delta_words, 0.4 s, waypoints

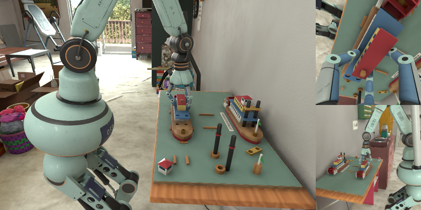R 108 357 812, 6 100 0, 100 -6 -4, 61, tips 0 -30 148, 35 24 150, -35 25 150. Base. Camera 451, 1 42 91, 100 -1 0

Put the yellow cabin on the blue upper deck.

R down 1 tipaway 0 open 8t500488499i502498497m498497497
